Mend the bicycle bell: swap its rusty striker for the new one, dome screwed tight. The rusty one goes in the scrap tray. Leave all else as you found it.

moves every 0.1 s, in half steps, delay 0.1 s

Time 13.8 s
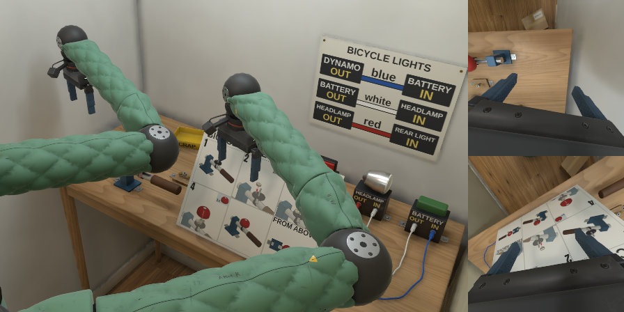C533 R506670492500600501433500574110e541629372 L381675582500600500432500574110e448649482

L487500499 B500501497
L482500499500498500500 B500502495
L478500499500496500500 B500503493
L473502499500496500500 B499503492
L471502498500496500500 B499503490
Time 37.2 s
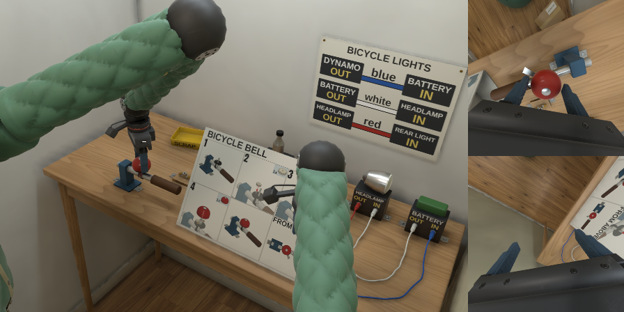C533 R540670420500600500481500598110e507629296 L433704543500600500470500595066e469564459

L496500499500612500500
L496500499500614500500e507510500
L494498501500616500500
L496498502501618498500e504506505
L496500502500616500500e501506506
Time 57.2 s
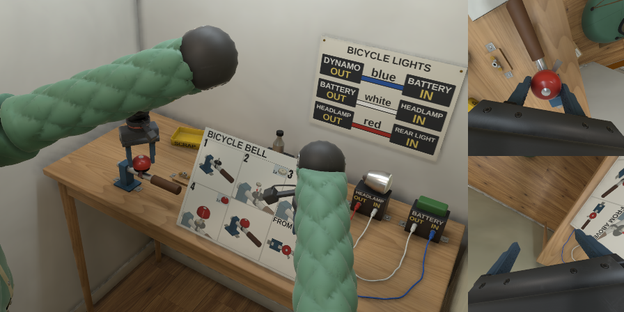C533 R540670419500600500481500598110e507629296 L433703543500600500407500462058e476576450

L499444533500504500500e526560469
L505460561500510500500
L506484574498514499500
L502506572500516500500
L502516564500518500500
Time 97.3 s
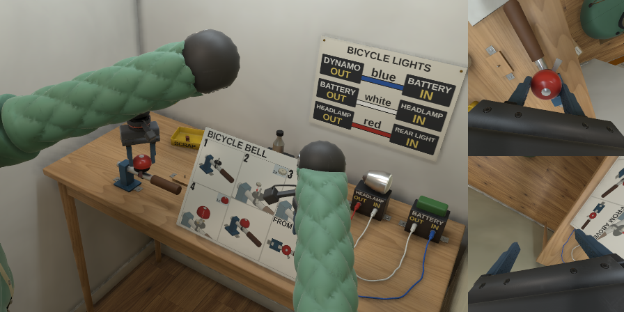C533 R540670420500600500481500598110e507629296 L434703544500600500405500468056e477577450

hold
L494510501498498499500
hold
L494508501500500500500
hold
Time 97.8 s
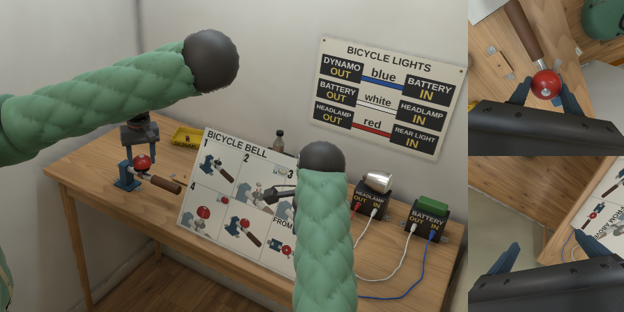C533 R540670419500600500481500598110e507629296 L434703544500600500406500467056e477578451

L494506501
L494504501
L496502502
L498502503e512528486
L495502504
L491502503
L490502500
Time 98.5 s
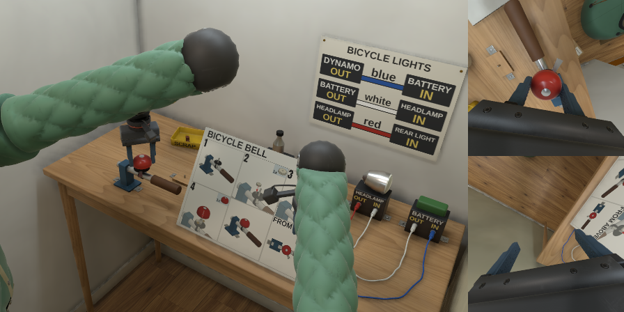C533 R540670419500600500481500598110e507629296 L434703544500600500405500467056e477577451

L493502496
L498502496
L501502498
L501500503
L500500507
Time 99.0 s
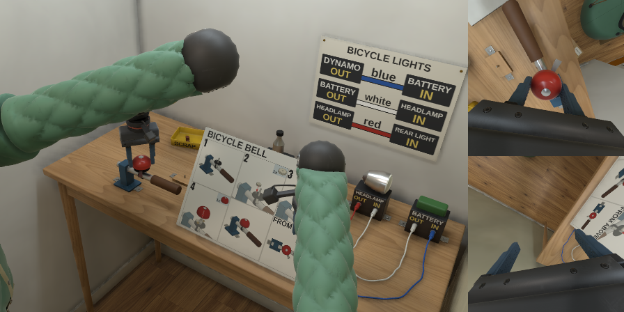C533 R540670420500600500481500598110e507629296 L433703543500600500406500467056e477577450

L498502506
L497506505
L496506502
hold
L498500503
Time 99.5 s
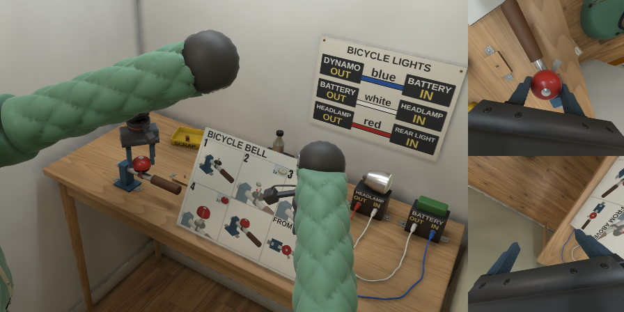C533 R540670419500600500481500598110e507629296 L433704543500600500405500467056e477578451

hold
L498500503501504498500
L498500503501524498500
L498500503500548500500e509524487
L498500503500576500500
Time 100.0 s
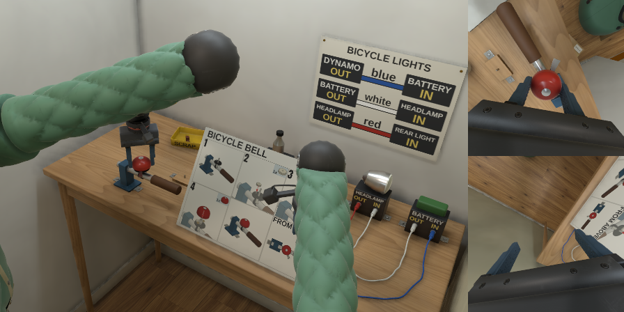C533 R540670419500600500481500598110e507629296 L433704543500600500402500479056e477578451

L498500503500598500500
L498500503500610500500e507516490
L498500503500612500500
L498500503500614500500
L498500503500610500500e507518493
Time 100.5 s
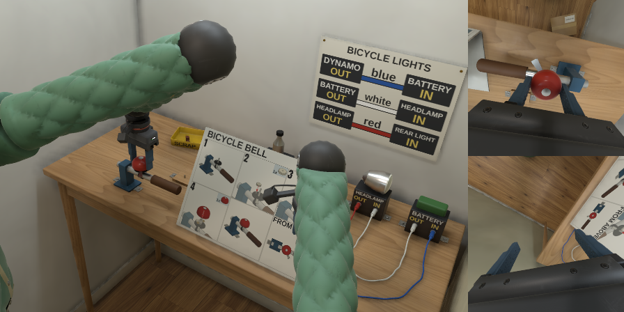C533 R540670419500600500481500598110e507629296 L433704543500600500423500564056e475574452

L498500503500614500500
L498500503500614500500e506514494
L497500505500614500500
L497500505500610500500
L497500505500612500500e506512494
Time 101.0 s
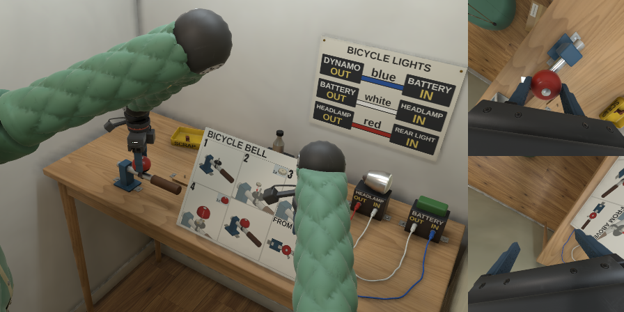C533 R540670419500600500481500598110e507629296 L433704543500600500514500599056e473570455

L497500505500612500500
L497500505500610500500
L497500505500612500500e507512497
L497500505500614500500
L497500505500618500500
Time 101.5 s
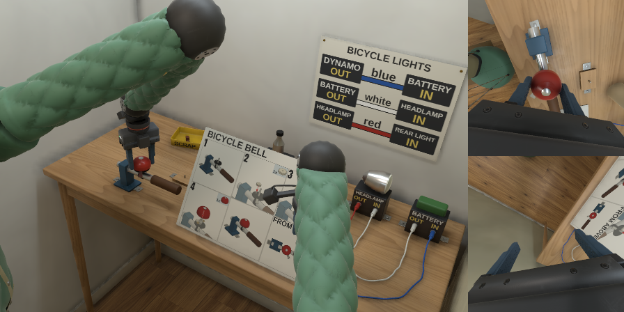C533 R540670419500600500481500598110e507629296 L433704543500600501591500542056e470564458

L497498505500618500500e503506502
L498498506500616500500
L498498506500616500500
L498498506500620500500e503506507
L498498506501618498500
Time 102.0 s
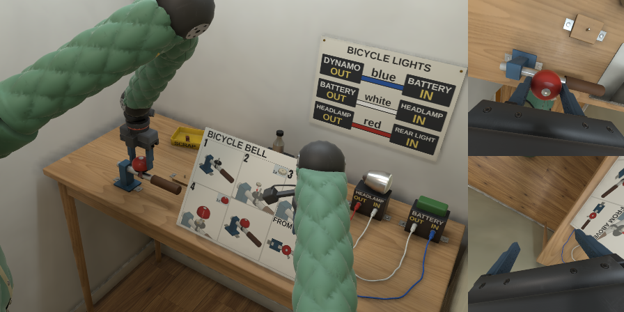C533 R540670419500600500481500598110e507629296 L433704543500600500581500441056e464557464

L498498506501618498500
L498498506501620498500e495500514
L499498504501618498500
L498498506501618498500
L499498504499616497500
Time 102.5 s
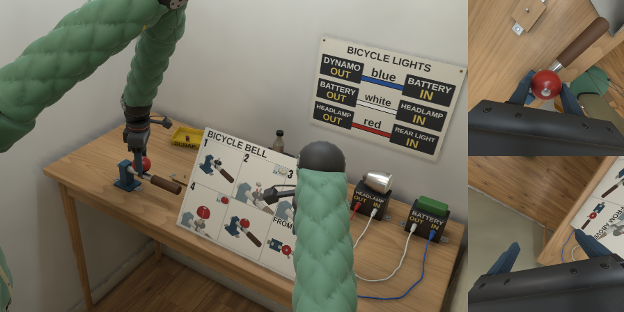C533 R540670420500600500481500598110e507629296 L433704543499600500477500403056e452544475

L499498504499600497500
L499498504499556497500
hold
L499498504501504498500
hold
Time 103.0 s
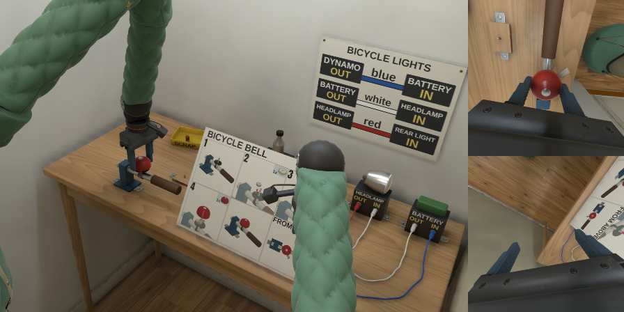C533 R540670420500600500481500598110e507629296 L433704543500600500436500423056e444538481

hold
L498498503500488500510
L498498503500470500500
L498498503501436498500
L498498503501400498500
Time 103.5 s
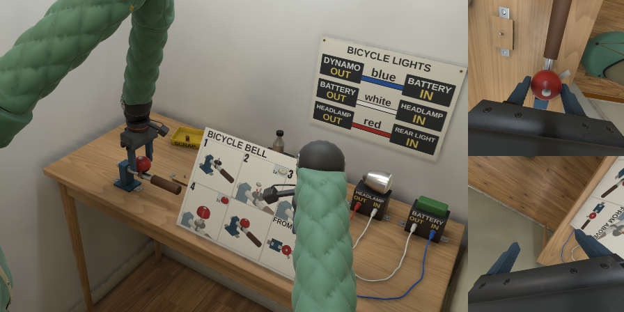C533 R540670420500600500481500598110e507629296 L433704544500600500448500415066e446539480

L496498499500382500500
L497500498500382500500
L496500499500384500500e575584442
L494500501500384500500
L493500503500388500500
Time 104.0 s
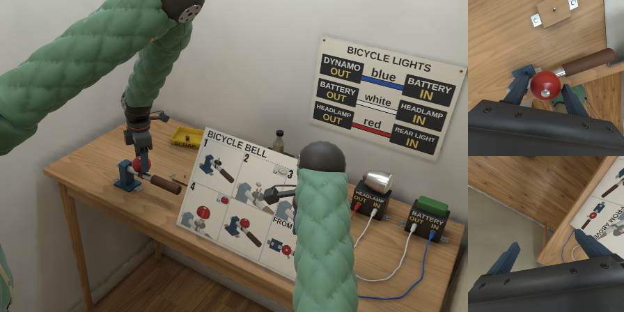C533 R540670420500600500481500598110e507629296 L434704543500600499549500413066e459551468

L494500501500388500500e557574452
L497500501502388501500
L497500501502386501500e549568456
L496500499500388500500
L494500501501386498500
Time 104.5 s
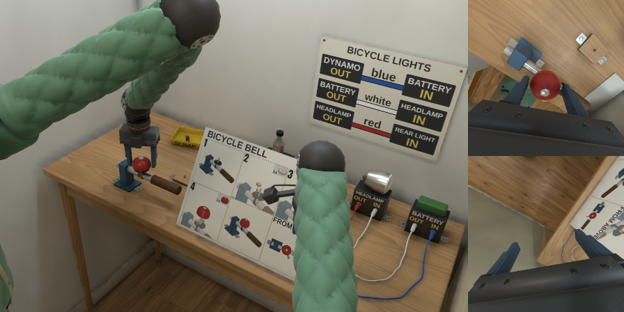C533 R540670420500600500481500598110e507629296 L433704543500600500600500498066e467560461

L494502501500388500500e539566464
L496500502500384500500
L496500502500388500500e534560467
L497500501500386500500
L497500501500388500500e528554469
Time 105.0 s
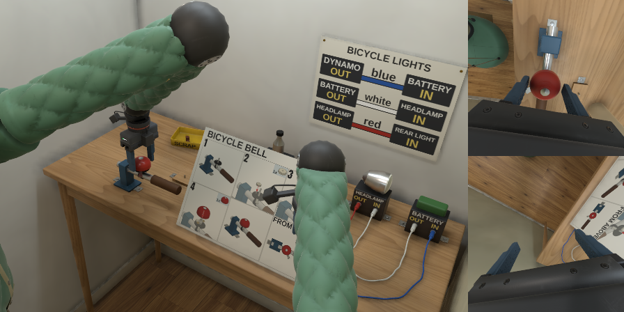C533 R540670420500600500481500598110e507629296 L433704543500600500552500585066e471567457

L494502501500388500500
L494500501500386500500e526552472
L494500501500388500500
L497500501500384500500e525550474
L497502501500386500500
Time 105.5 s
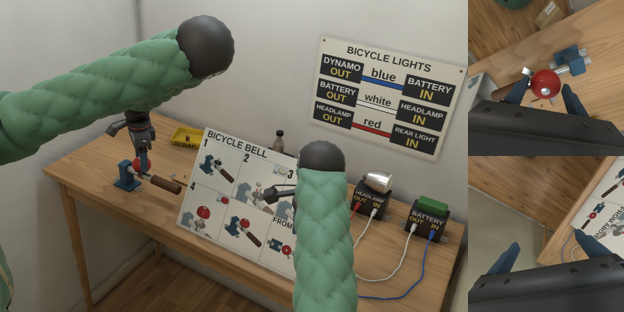C533 R540670420500600500481500598110e507629296 L433704543500600500453500588066e474572453

L496500502500402500460
L494500501500450500460
L494500501501506498460e511524483
L494502501501562498460e508516488
L494502501500596500490
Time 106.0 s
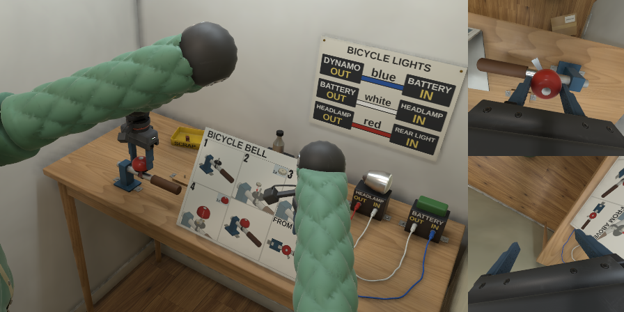C533 R540670420500600500481500598110e507629296 L433704543500600500420500560056e476575452

L494502501500612500490e509518490
L494502501500614500490
L494502501500610500500e510520492
L496502502500614500500
L495502504500614500500e509516494
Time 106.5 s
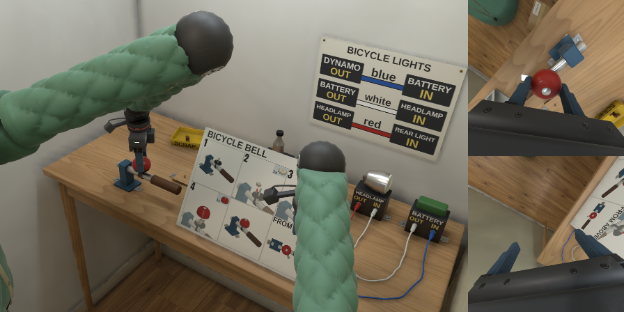C533 R540670419500600500481500598110e507629296 L434704543500600500508500600056e473571454

L495502504500612500500
L495502504500612500500e508514496
L495502504500610500500
L496502507500610500500e508516498
L496502507500612500500e507512497
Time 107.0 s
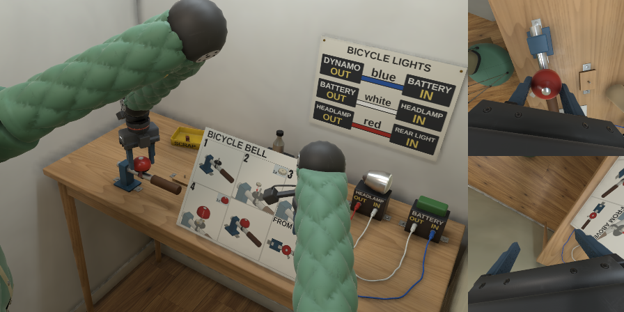C533 R540670419500600500481500598110e507629296 L433704543500600500589500545056e470565458

L496502507500612500500e507514500
L497502508501612498500e507512500
L498502506501612498500e506510502
L498502506501614498500
L498502506501616498500e503506507
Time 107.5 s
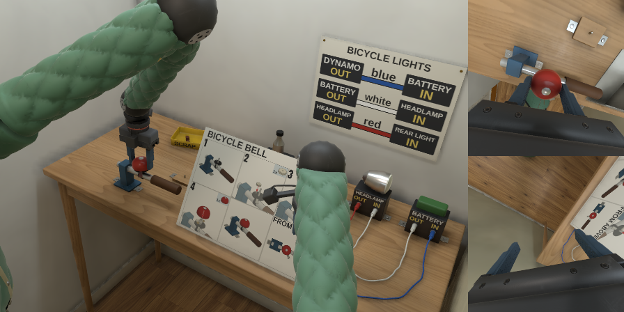C533 R540670419500600500481500598110e507629296 L433704543500600499585500448056e466558462

L498502506501618498500
L499502504501616498500e498502513
L499502504499618497500
L499502504499618497500
L499502504499620497500
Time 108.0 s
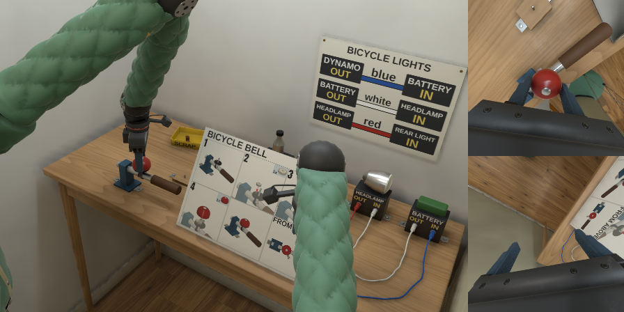C533 R540670420500600500481500598110e507629296 L433704543499600500496500400056e457549470

L501500503499622497500e486494532
L501500503499598497500
L501500503499554497500
hold
hold
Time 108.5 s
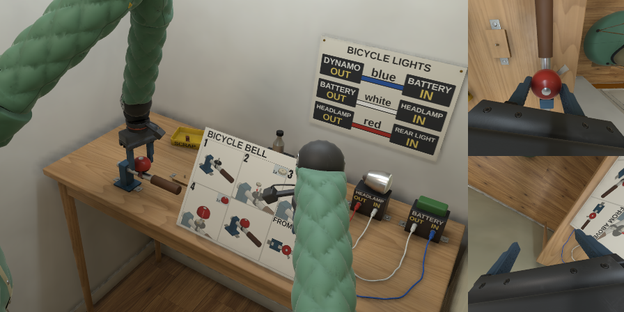C533 R540670420500600500481500598110e507629296 L433704543500600500426500432056e445538481

L500500500501488498510
L499500502501470498500
L499500502500438500500
L497500501500406500500
L496498499501388498500
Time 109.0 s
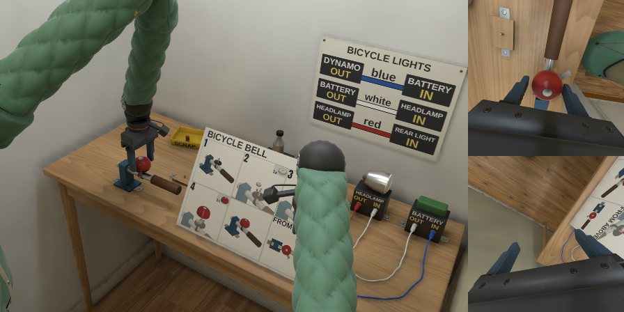C533 R540670420500600500481500598110e507629296 L433704544499600500452499412066e449541478

L496498499501388498500
L494500501501388498500
L494502501500388500500
L494500501500388500500e560576451
L497500501500388500500
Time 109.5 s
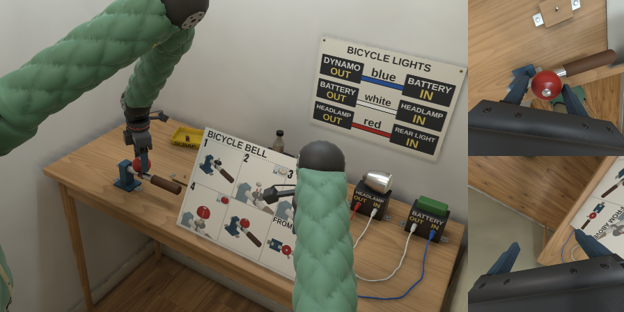C533 R540670420500600500481500598110e507629296 L433704543500600500551500414066e461553467

L496500502500390500500
L497500501500390500500e548570458
L496500499500386500500
L494500501501388498500e542566463
L494502501502386501500e540564462
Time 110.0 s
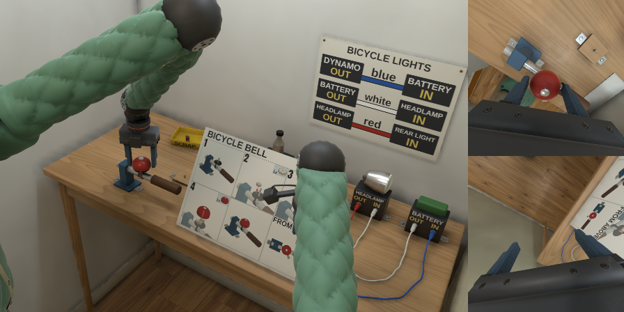C533 R540670420500600500481500598110e507629296 L433704543500600499600500498066e467561461

L497500501500388500500
L496500502500386500500
L494500501500388500500e534558467
L497500501500386500500
L496500502500386500500e528552469
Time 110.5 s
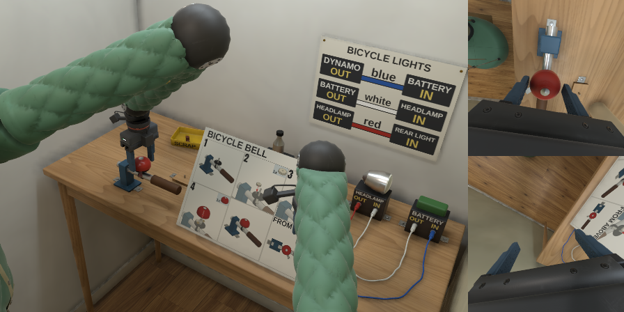C533 R540670420500600500481500598110e507629296 L433704543500600500553500585066e472568456

L494502501500388500500
L494500501500388500500e525552474
L496500499500388500500
L497500501500386500500e522550474
L497502501500388500500
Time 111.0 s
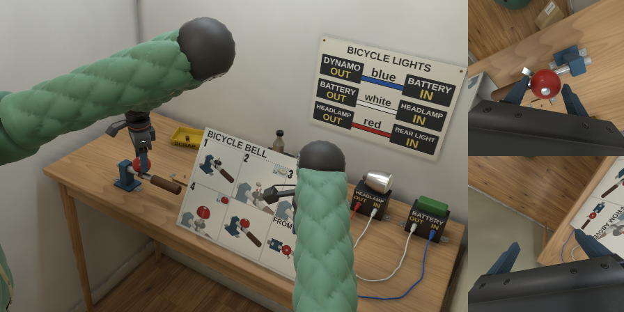C533 R540670420500600500481500598110e507629296 L433704543500600500454500589066e475573453

L496500502501398498460e521546476
L494500501501446498460
L494500501498502499460
L496502499498556499490
L496502499500594500490e508518488
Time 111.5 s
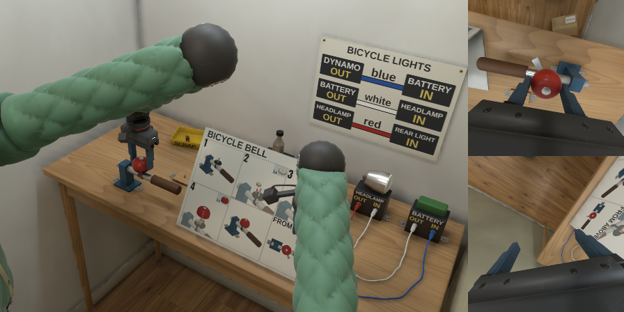C533 R540670420500600500481500598110e507629296 L433704544500600500419500559058e476575452

L494502501500610500490
L494502501500612500500
L494502501500610500500e509522494
L494502501500612500500
L495502504500614500500e508516496
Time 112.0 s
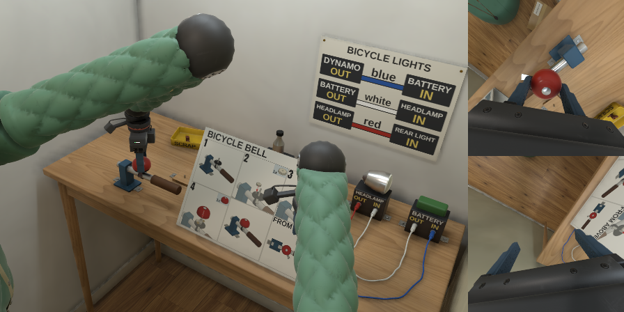C533 R540670419500600500481500598110e507629296 L434704543500600500504500600057e474572454

L495502504500614500500
L495502504500614500500
L494502506500612500500e507516497
L496502507500610500500e504510501
L496502507500612500500e507512500
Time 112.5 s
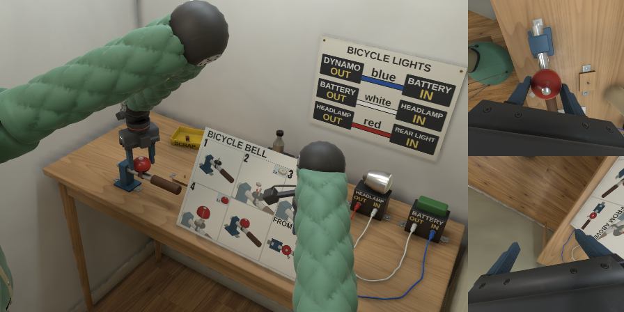C533 R540670419500600500481500598110e507629296 L433704543500600500588500547058e471567457

L497502505501612498500e509516497
L497502505501612498500
L498502506501612498500e507512500
L498502506501614498500
L498502506501614498500e503506507
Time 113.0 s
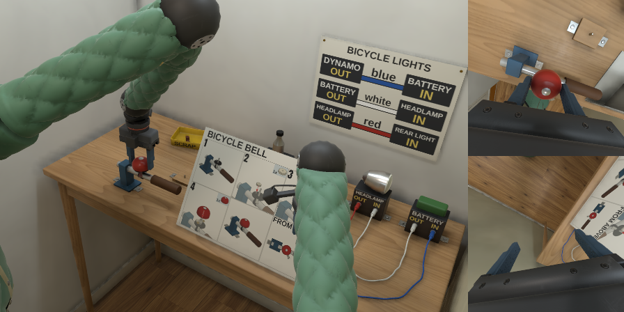C533 R540670419500600500481500598110e507629296 L433704543500600500586500450057e467560461

L498502506501616498500
L499502504501618498500e499502509
L498502503501618498500
L498500503501616498500
L498500503501616498500e494498520
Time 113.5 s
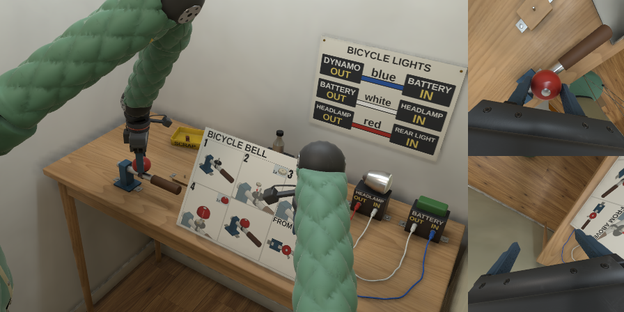C533 R540670419500600500481500598110e507629296 L433704543499600500498500400057e459551468

L498500503499618497500
L498500503499604497500
L498500503501558498500
L498500503500522500500
hold
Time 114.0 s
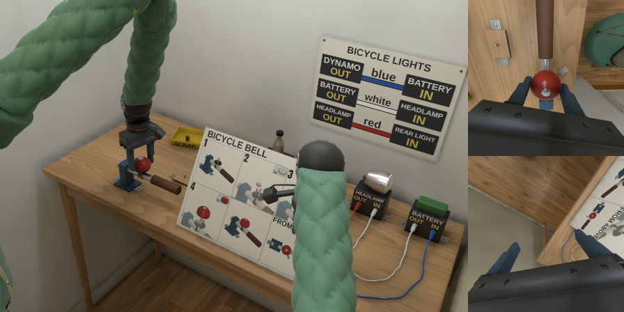C533 R540670420500600500481500598110e507629296 L433704543500600500427500432057e448541478

hold
L498498503501488498510
L498498503501470498508
L497498505501436498500
L496500502500406500500
